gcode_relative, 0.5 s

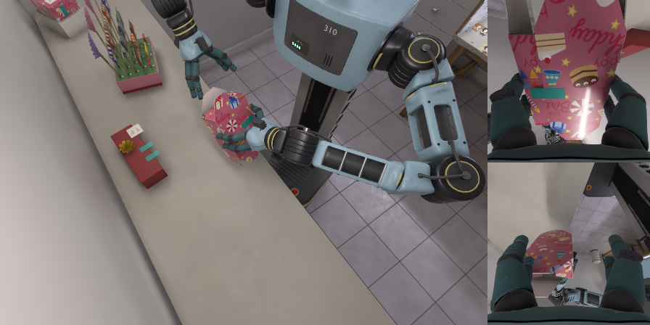R 346 -172 1099, -1 51 -86, -100 -1 0, 112, tips 19 -66 131, 19 66 131, -19 67 131, -19 -66 131. L 395 -33 1053, 0 -87 -50, 100 0 0, 112, tips 19 60 131, 19 -68 130, -19 -67 130, -19 61 131. Base. Camera 683 261 1680, -31 -30 -90, -67 75 -2

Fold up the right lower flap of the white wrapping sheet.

T1 G91 G1 X-2.0 Y44.1 Z5.2
T2 G91 G1 X0.4 Y0.3 Z-0.1 A0.0 B0.0 C0.0 S96.5
T2 M100 (index) 0.0 1.1 0.0
T2 M100 (ring) 0.0 1.1 0.0
